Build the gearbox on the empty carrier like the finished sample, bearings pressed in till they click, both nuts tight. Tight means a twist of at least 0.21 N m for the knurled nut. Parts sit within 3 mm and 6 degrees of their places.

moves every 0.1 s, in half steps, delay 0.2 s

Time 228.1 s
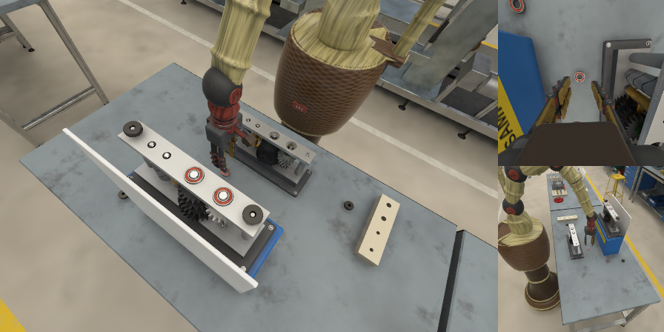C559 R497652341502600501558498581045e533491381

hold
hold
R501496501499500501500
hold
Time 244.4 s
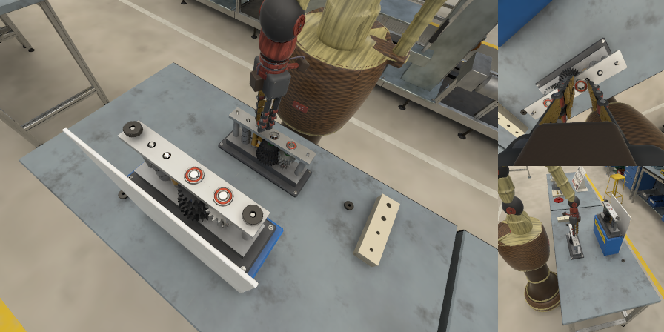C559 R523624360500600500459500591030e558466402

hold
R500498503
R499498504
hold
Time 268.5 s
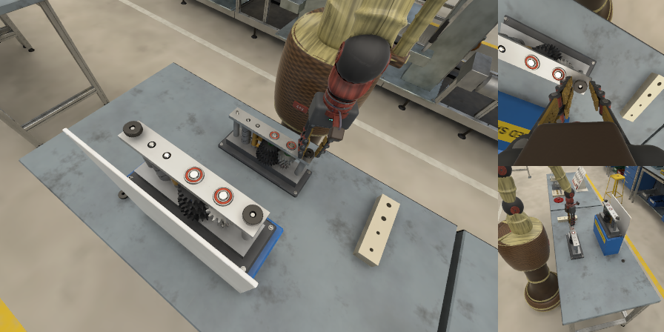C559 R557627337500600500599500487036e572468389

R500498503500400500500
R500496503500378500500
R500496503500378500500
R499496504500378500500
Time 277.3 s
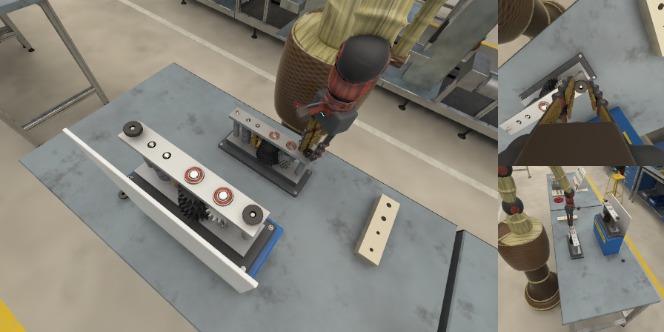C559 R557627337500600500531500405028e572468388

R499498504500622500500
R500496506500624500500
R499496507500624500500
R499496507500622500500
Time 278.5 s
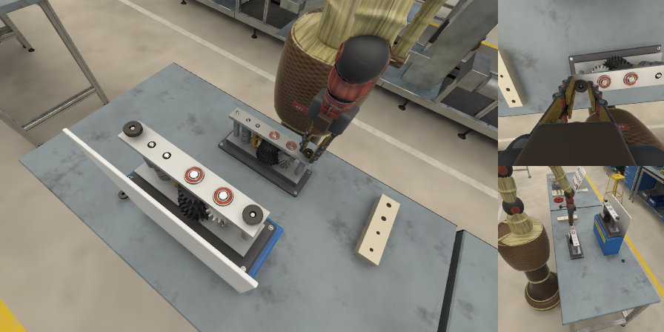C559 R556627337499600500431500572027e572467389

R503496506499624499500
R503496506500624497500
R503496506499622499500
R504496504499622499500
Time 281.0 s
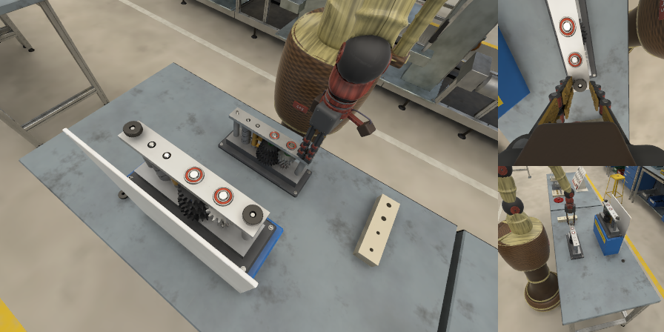C559 R557627337499600500562500578036e572468389

R499498501501378499500
R499496501501378499500
R499496504500378500500
R500498506500378500500
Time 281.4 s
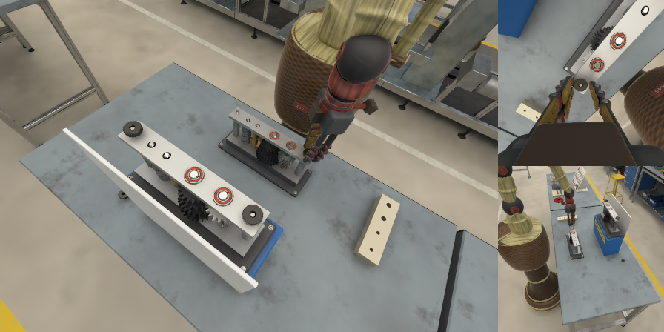C559 R557627337500600500478500597036e572468388

R500498506500378500500
R500496503500378500500
R499496501500378500500
R499498501500376500500
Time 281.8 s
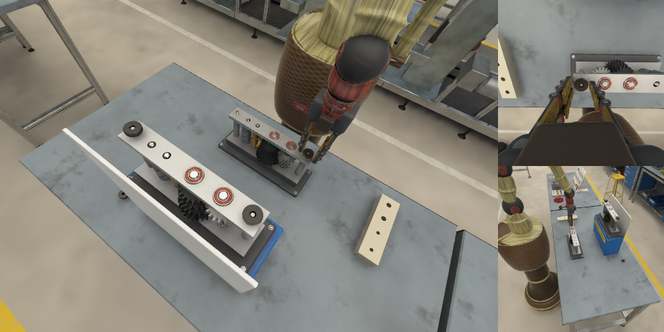C559 R557627337500600500410500543036e572468388

R500498503500376500500
R500496503500378500500
R500496503500378500500
R499496504500378500500
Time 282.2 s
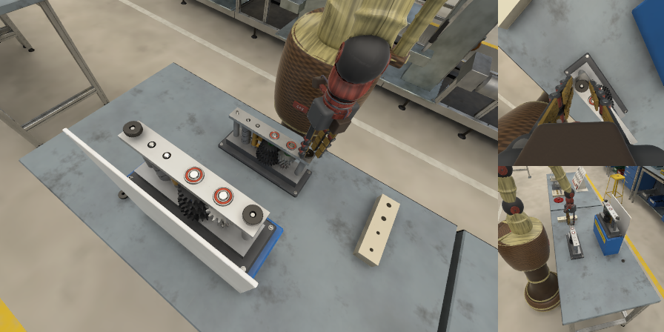C559 R557627337500600500410500456036e572468388

R499498504500378500500
R500498503500378500464
R500498503500378500500
R500496503500386500500
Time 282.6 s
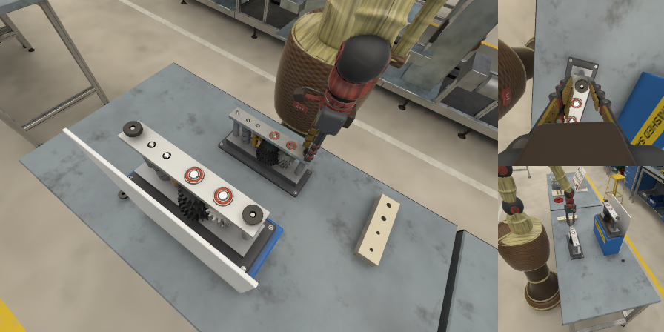C559 R557627337500600500478500402036e572467388

R500496503500428500500
R500496503499480499500
R499496504499540499500
R499496504500586500500
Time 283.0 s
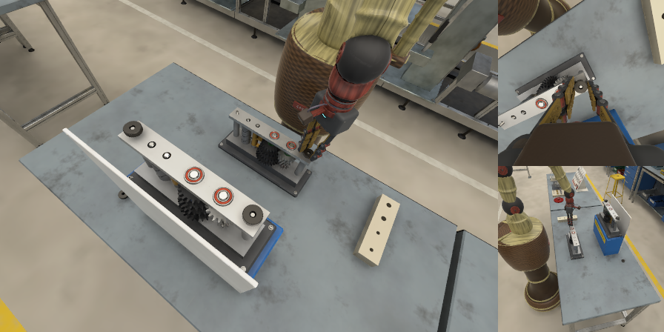C559 R557627337500600500551500414028e572467388

R499496504500608500500
R499496504500614500500
R499496504500612500500
R500496506500612500500
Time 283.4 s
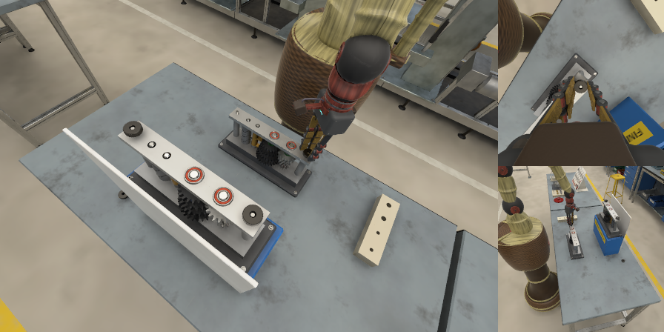C559 R557627337500600500504500400027e572467388

R499496507500612500500
R500496508500612500500
R500496508500612500500
R502496507500612500500
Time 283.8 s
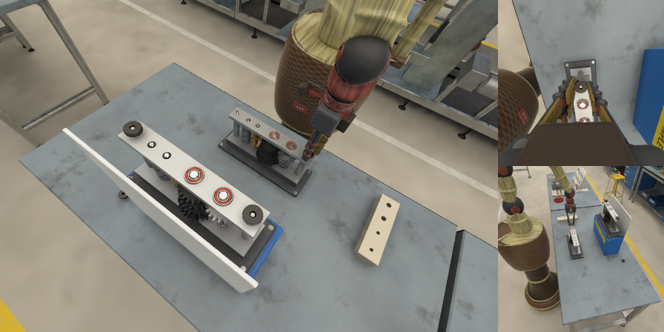C559 R557627337500600500430500429027e572467388

R503496508500612500500
R503496508501612499500
R503496508501612499500
R505496507501612499500
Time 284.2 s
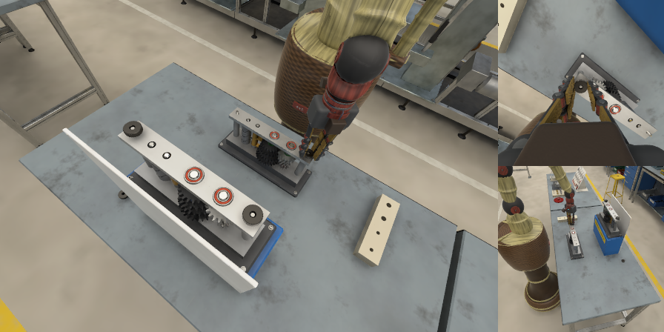C559 R556627337500600499400500502027e572467389

R505496507501612499500
R505496507501604499500
R506496505500566497500
hold
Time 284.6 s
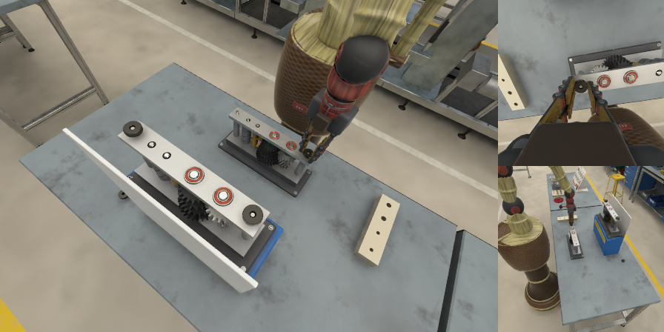C559 R556627337499600500433500575027e572467389

R506496505501504499500
hold
hold
R506496505500518497500
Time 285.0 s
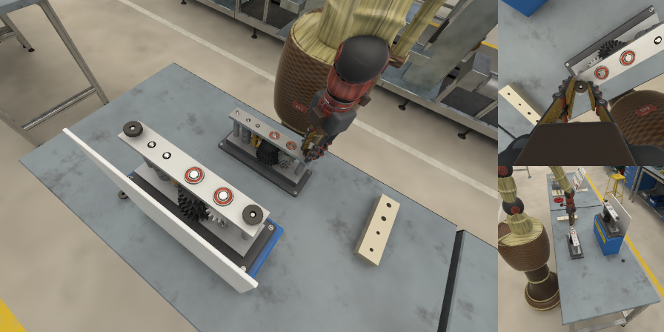C559 R556627337499600500458500591027e572467389

R506496505500534497500
R506496505501540499500
R506496505501540499500
R506496505500542497500
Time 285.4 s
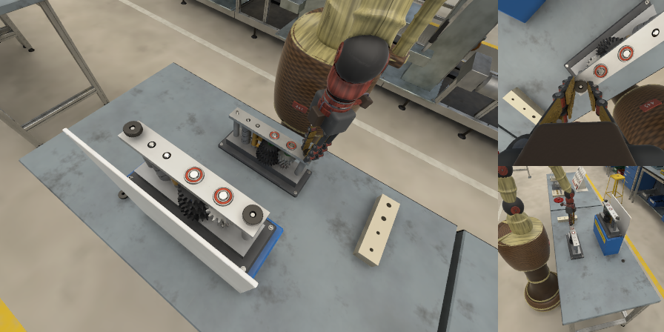C559 R556627337499600500469500595027e572467389

R507496504500542497500
R506496503500542497500
R506496503499540499500
R506496503500532500500
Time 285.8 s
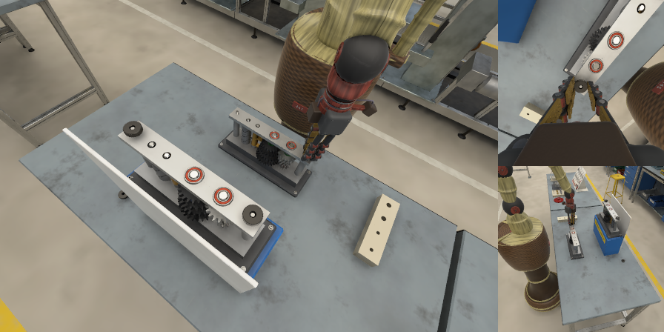C559 R556627337499600500498500600027e572467389

R504496504501522499500
R503496503500518497500
R503496503500516497500
R503496503499516499500
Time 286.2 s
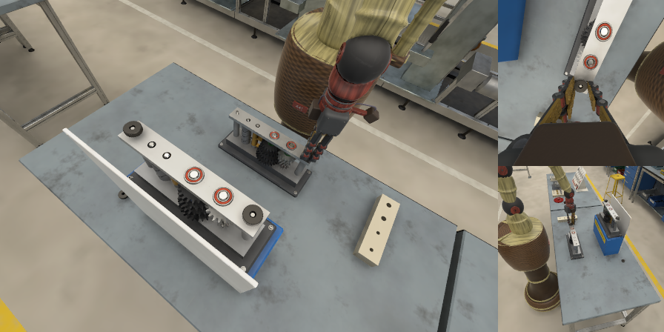C559 R556627337499600500520500598027e573468388

R503496503500514500500
R503496503500514500500
R503496503500516497500
R502496504500516497500
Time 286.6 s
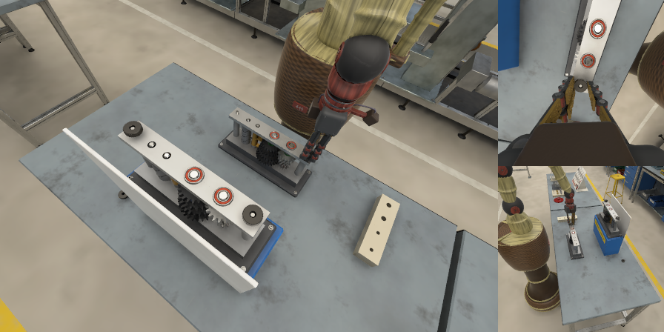C559 R556627337499600500530500595027e572468388

R502496504499516499500
R502496504500516500500
R502496504500516500500
R502496504500526500500
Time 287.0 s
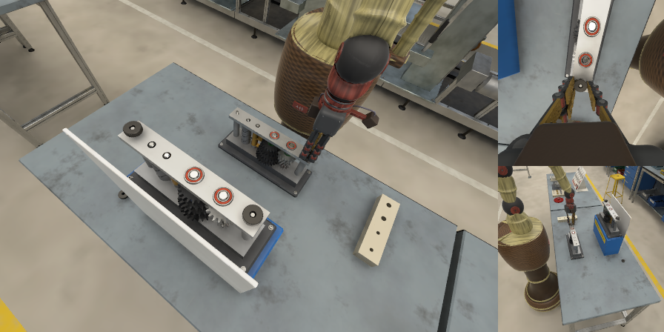C559 R557627337500600500540500592027e572467389

R502496504500536500500
R500496506501542499500
R500496506500542500500
R500496506500544500500
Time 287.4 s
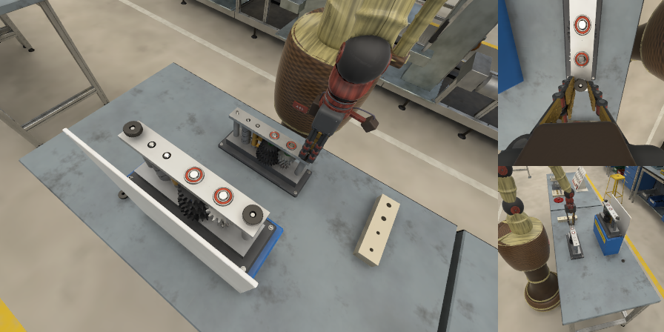C559 R557627337499600500555501583027e572467389

R499496507500542500500
R499496504500488500500
hold
hold
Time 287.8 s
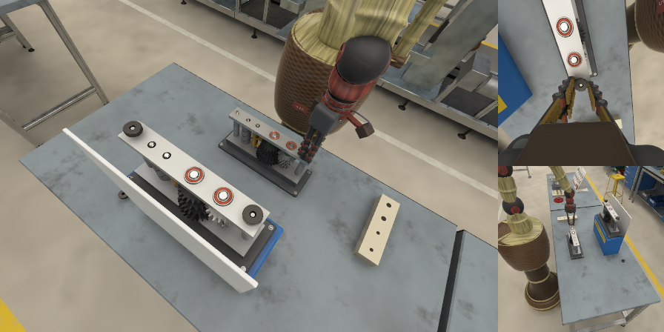C559 R557627337500600500577501564027e572467389

hold
hold
R500496503500498500515
hold
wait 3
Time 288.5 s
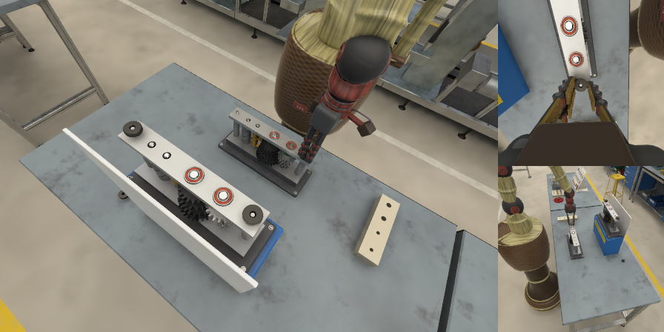C559 R557627337500600500569501572027e572468388

hold
hold
hold
hold
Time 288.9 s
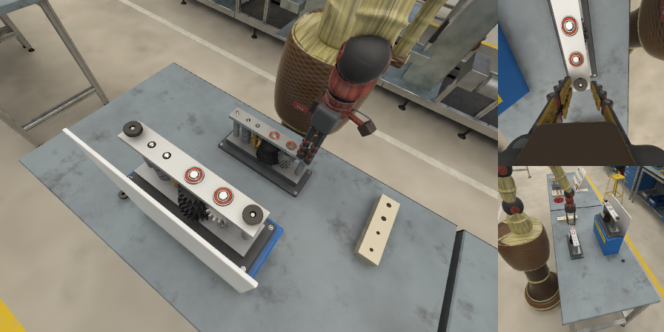C559 R557627337499600500569501572042e572468388

hold
R495474506500494500504
R485452508500486500500
R455452511500474500500
R424472518500464500500
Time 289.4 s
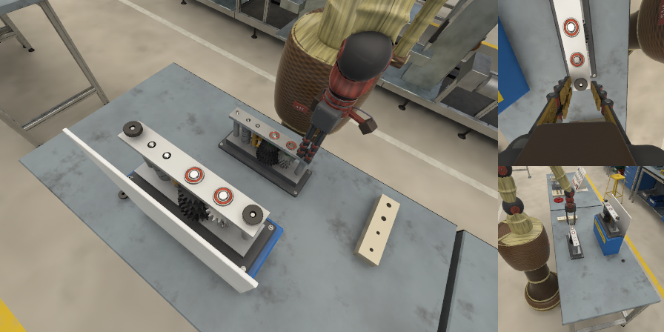C559 R556624337499600500567501575042e572467390

R401492521500460500500
R392506521500460500500
R392516524501462501500
R391520525501462501500
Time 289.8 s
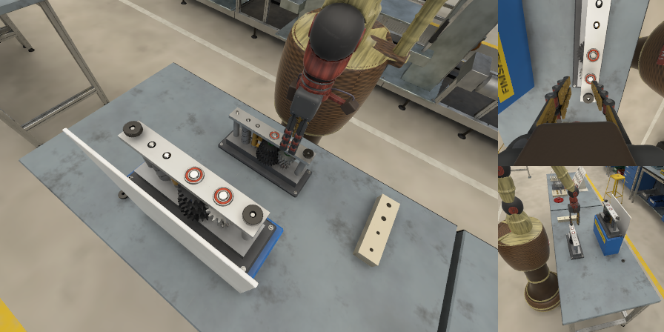C559 R540619340500600499545501589046e567464395

R392520527501462501500
R394520525500464503500
R394520525500464503500
R392522524500464503500
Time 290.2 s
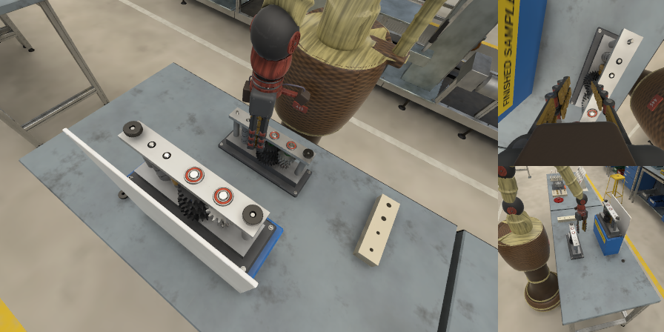C559 R516624344501600500519500598046e554469393

R389522524500464503500
R392522524500462503500
R392522524500462503500
R393522520500462503500
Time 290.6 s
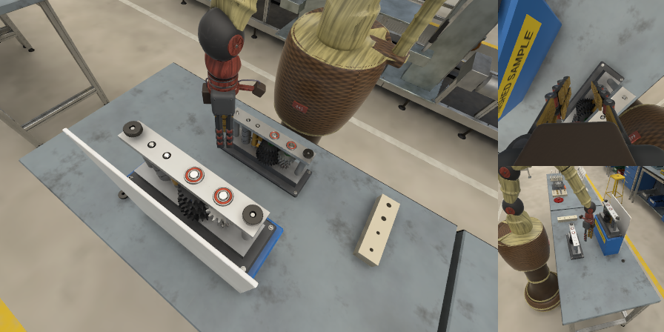C559 R493629349501600500493500600046e541475393

R391522510500462503500
R391522498500462503500
R394524486500460503500
R398526473500458503500
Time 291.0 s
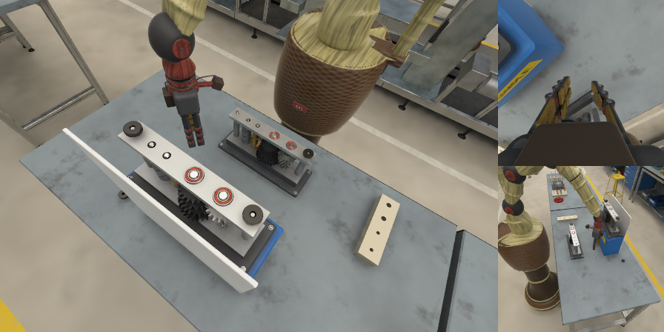C559 R470634351501600500465501594046e527483393

R404524457500460503500
R409522445500460503500
R416522435500460503500
R423522427499462504500
